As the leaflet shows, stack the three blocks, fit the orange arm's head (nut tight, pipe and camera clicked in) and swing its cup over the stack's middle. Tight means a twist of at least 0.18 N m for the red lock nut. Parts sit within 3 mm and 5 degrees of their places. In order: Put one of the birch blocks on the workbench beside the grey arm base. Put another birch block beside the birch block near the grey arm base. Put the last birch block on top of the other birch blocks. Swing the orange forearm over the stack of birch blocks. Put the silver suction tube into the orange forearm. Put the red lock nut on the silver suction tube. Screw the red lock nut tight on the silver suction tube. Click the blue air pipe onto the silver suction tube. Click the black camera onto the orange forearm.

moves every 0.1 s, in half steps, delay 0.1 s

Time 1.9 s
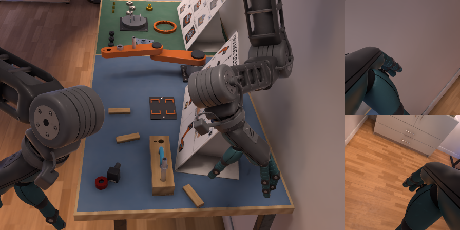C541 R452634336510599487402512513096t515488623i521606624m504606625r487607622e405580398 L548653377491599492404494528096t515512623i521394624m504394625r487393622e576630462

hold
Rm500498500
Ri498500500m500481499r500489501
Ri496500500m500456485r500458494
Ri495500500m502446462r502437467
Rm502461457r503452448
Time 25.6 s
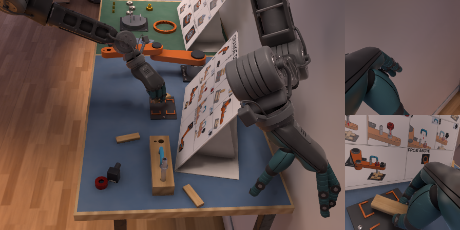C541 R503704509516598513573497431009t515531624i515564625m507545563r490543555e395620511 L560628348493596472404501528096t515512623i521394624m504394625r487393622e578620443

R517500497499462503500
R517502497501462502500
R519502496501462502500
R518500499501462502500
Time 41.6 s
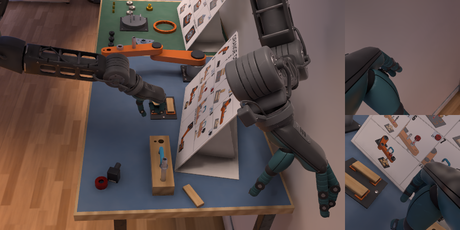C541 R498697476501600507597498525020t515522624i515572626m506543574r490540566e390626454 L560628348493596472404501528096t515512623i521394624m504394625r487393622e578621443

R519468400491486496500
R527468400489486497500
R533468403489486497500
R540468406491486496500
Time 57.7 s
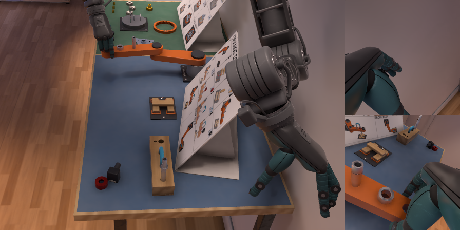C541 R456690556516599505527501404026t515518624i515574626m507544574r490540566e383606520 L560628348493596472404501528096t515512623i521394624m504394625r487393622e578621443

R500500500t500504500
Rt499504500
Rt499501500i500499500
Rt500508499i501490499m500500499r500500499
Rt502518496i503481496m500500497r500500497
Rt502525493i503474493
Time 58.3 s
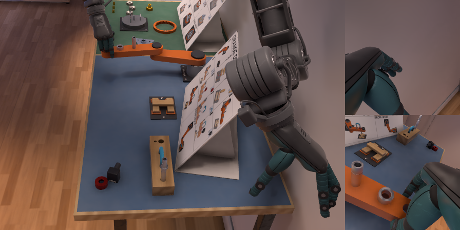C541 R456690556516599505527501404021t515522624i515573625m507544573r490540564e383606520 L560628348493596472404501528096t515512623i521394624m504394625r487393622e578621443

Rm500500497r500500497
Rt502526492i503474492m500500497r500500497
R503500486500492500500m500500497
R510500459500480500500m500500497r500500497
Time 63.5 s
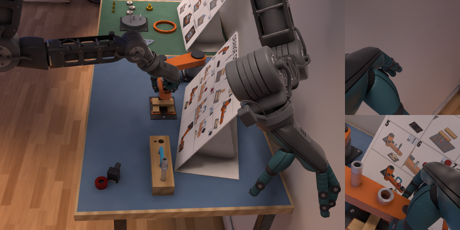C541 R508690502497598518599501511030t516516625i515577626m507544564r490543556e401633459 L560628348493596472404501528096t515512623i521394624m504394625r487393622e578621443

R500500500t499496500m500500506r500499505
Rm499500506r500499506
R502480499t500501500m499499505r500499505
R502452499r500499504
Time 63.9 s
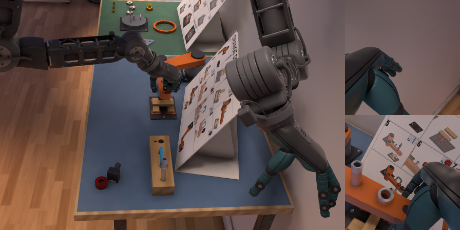C541 R508690502497598518599501511036t515512625i515581625m506544571r490541563e401633459 L560628348493596472404501528096t515512623i521394624m504394625r487393622e578621443

R502448499m500500502
R502472499
hold
hold
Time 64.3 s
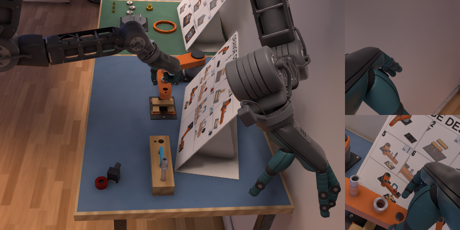C541 R508682502497598518599501511034t515513625i515581625m506544574r490540566e401632459 L560628348493596472404501528096t515512623i521394624m504394625r487393622e578621443

R500500500
Rt500499500i501502500m500500501
Rt500493501i502508501m500501514
Rt500484500i505513501m499512534
Rt500480499i506520499m499542546
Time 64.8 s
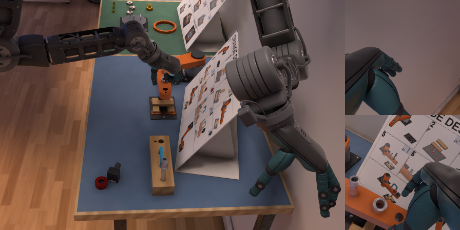C541 R508682502497598518599501511055t515501625i519593627m505550602r490540566e401632459 L560628348493596473404501528096t515512623i521394624m504394625r487393622e578621443

Rt500483498i506513499m501554533
Ri504509498m501543513
Rm501525502
hold
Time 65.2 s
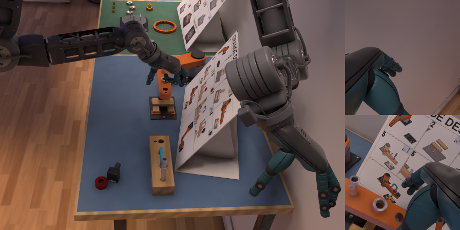C541 R508682502497598518599501511096t515488623i523605625m506601625r490540566e401632459 L560628348493596472404501528096t515512623i521394624m504394625r487393622e578621443

Rm500505500
Rt500502501i500499501m500500499
R500498477500508500500t500517501i500488501m500488499
R501494439496520500500t500516501i500487501m500488500
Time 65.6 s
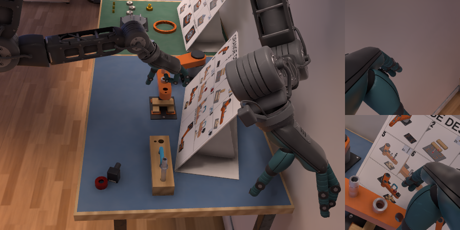C541 R508682499497598517600501507086t515496624i523597626m506598625r490540566e401632459 L561628348493596473404501528096t515512623i521394624m504394625r487393622e578621443

R500492407494528501500t500511500i500488500m500487500
R502492394494532501500t500505500i500489500m500488500e482490485
R504492390494534501500t500500498i500489500m500488500e485490483
R504490390492534502500t500502498i500489500m500488500e490492487
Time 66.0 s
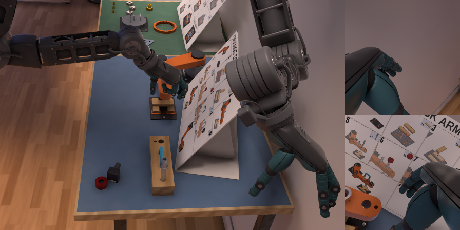C541 R509681480499599514599502487064t515505625i523584626m506585625r490540566e397630457 L560628348493596472404501528096t515512623i521394624m504394625r487393622e578621443

R503490391493534504500t500509500i500489500m500488500e494494490
R503492391492534502500t500511500i500490500m500489500e498498489
R503492391492536502500t500511500i500494500m500495500e503500489
R503492391492536502500t500510500i500497500m500497500
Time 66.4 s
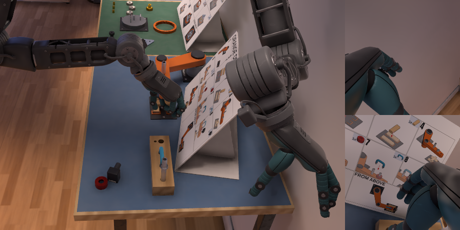C541 R509679458500600509593503463041t515516625i523571626m506571625r490540566e396629454 L560628348493596473404501528096t515512623i521394624m504394625r487393622e578621443

R503490391492534502500t500502500i500497500m500498500
R504490390492534502500t501509498i500493498m500493498r500500498
R504492393492534502500t500504499i500498499m500498499r500500501
R505498395492532502500t501512498i500496499m500496499r500500499e522502482
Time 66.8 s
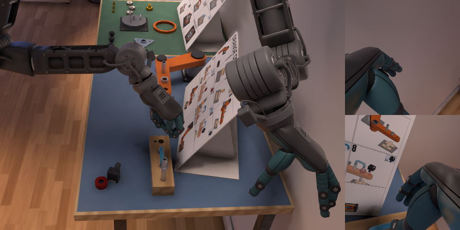C541 R509677433500600503580502440027t515525623i523566624m506567624r490540566e399630452 L560628348493596472404501528096t515512623i521394624m504394625r487393622e578621443

R503506412494528501500t499499501i500504501m500503501r500500501
R501516436497520502500
R501518467498512501500
R501508486
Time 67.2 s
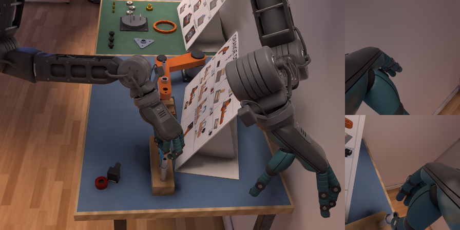C541 R510679421499600501572502430030t515524624i523569625m506569625r490540566e403631450 L560628348493596472404501528096t515512623i521394624m504394625r487393622e578621443

hold
R498500501
hold
hold
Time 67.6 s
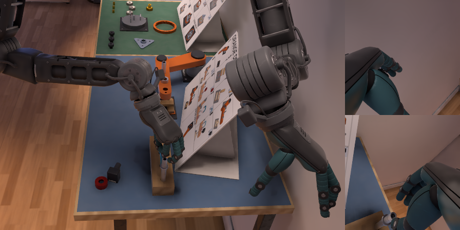C541 R510680421499600501571501430031t515524624i523570625m506569625r490540566e402631450 L560628348493596473404501528096t515512623i521394624m504394625r487393622e578621443

R497520502
R496538505498500501500
R496546505
R499538503
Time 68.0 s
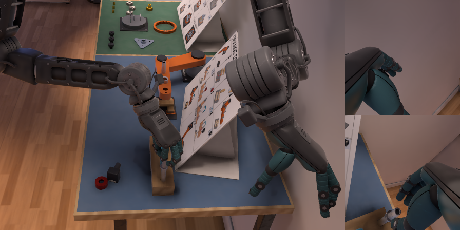C541 R509686422499600500571501430031t515524624i523570625m506569625r490540566e402631452 L560628348493596473404501528096t515512623i521394624m504394625r487393622e578621443

R499524498
hold
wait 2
Rt500506500i500495500m500496500
hold
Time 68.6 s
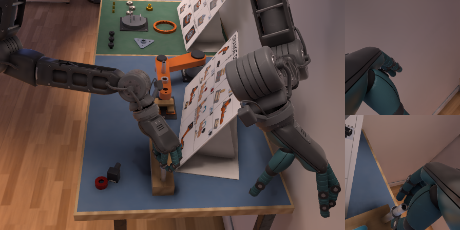C541 R509689421499600500571501430031t515524624i523569625m506569625r490540566e403631452 L560628348493596472404501528096t515512623i521394624m504394625r487393622e578621443

Rt500506500i500495500m500496500
Rt500505500i500495500m500496500
Rt500504500i500495500m500496500
Rt500505500i500495500m500496500
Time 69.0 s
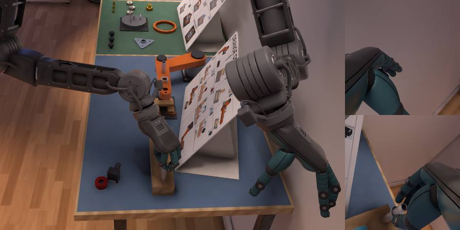C541 R509689421499600500571501430016t515531625i524562625m506563625r490540566e403631452 L560628348493596472404501528096t515512623i521394624m504394625r487393622e578621443

Rt500505500i500495500m500496500
Rt500505500i500495500m500496500
Rt500503500i500494500m500496500
Rt500503499i500498499m500499500
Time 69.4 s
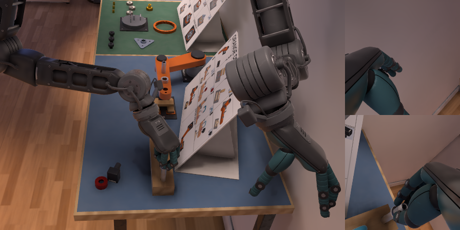C541 R509689421499600500571501430007t515535625i524556626m506559625r490540566e403631452 L560628348493596472404501528096t515512623i521394624m504394625r487393622e578621443

Rt501510496i499496498m500497498r500500498
Rt502517494i498494497m500494497r500500497
Rt502518493i498493497m500493496r500500497
Rt502516494i498492497m500492496r500500497
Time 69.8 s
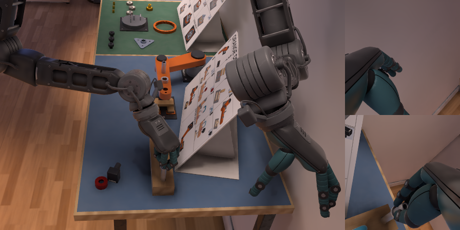C541 R509689421499600500571501430005t515538624i524556625m506559625r490540564e403631452 L560628348493596473404501528096t515512623i521394624m504394625r487393622e578621443

Rr500500497
Rr500500497
Rr500500497
R500482500
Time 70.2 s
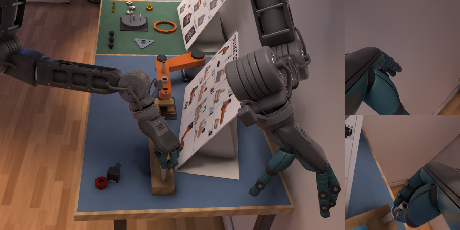C541 R509689421499600500571501430004t516538624i524556625m506559625r490540560e403631452 L560628348493596473404501528096t515512623i521394624m504394625r487393622e578621443

R500448500t501515495r500501498e496496486
R501418506e494494482
R500402516500496500500
R499412545501492502500r500501499
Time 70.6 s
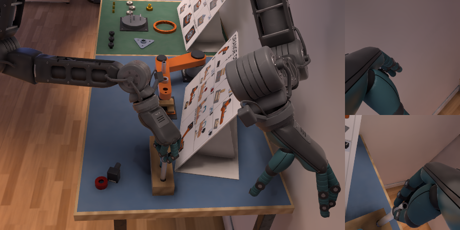C541 R509674423499600500572501431004t515538624i523556625m506559625r490541557e402630450 L560628348493596472404501528096t515512623i521394624m504394625r487393622e578621443

R498440578501486502500
R496464607500482500500
R495476617500482500500r499501499e491506531
R495478617500482500500
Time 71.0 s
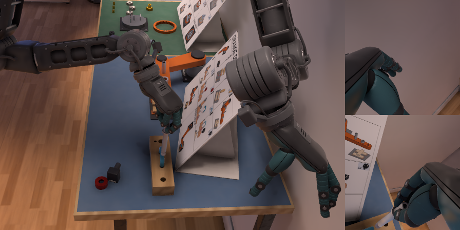C541 R509665439499600500578501438004t515538624i523556625m506559625r490542557e400631455 L560628348493596473404501529096t515512623i521394624m504394625r487393622e578621443

R498478613500480500500
R497478616503480501500
R497478616503480501500
R497478616500482500500e508506537
